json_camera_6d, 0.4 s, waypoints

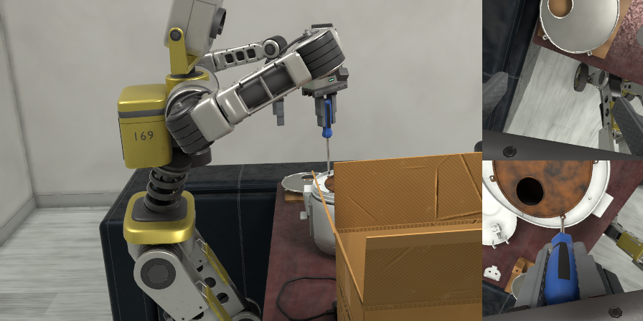R 213 -101 1733, 9 93 35, -79 28 -54, 24. L 112 -134 2094, 7 94 33, 6 33 -94, 110. Base. Camera 817, -7 -94 -33
{"right": {"position": [0.213, -0.101, 1.733], "rotation": [0.604, 0.228, -0.763, -0.792, 0.281, -0.543], "gripper": 0.024}, "left": {"position": [0.112, -0.134, 2.094], "rotation": [0.996, -0.085, 0.032, 0.059, 0.328, -0.943], "gripper": 0.110}, "base": [0.000, 0.000, 0.000]}

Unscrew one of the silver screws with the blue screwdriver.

{"right": {"position": [0.216, -0.097, 1.733], "rotation": [0.997, -0.057, -0.049, -0.025, 0.356, -0.934], "gripper": 0.000}, "left": {"position": [0.113, -0.134, 2.094], "rotation": [0.996, -0.084, 0.033, 0.059, 0.328, -0.943], "gripper": 0.110}, "base": [0.000, 0.000, 0.000]}
